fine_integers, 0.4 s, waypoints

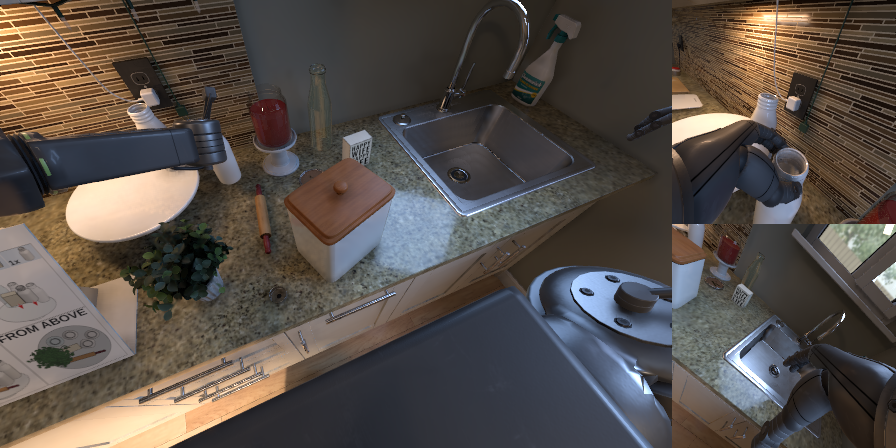R 216 -645 301, 0 0 -100, 100 0 0, 81, tips 13 -11 103, 20 89 104, 5 90 105, -9 34 56, -18 33 50. L 709 46 210, 70 -41 -58, -51 -86 0, 36, tips 12 -18 104, 20 -66 105, 6 -67 105, -8 -35 48, -18 -35 43. Base. Head -23 55. Camera 120 -30 575, 52 -22 -83, -39 -92 0
21594,-64545,30130,-22188,-22193,7,8060,1265,-1061,10321,1986,8889,10432,524,8961,10529,-856,3377,5573,-1759,3320,5023,70852,4551,21047,25007,-6835,12989,3612,1187,-1770,10410,2027,-6615,10511,557,-6669,10506,-817,-3451,4785,-1834,-3479,4278,0,0,0,-3964,9675

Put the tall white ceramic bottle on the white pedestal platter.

21530,-64524,30152,-22197,-22200,12,8060,1252,-1034,10329,1993,8894,10430,480,8961,10528,-865,3394,5593,-1769,3268,5036,70278,9273,27471,23892,-8713,12357,2147,1585,-3872,9909,1925,-5620,10340,544,-5540,10227,-817,-3544,4691,-1784,-3405,4327,2,4,0,-3964,9675
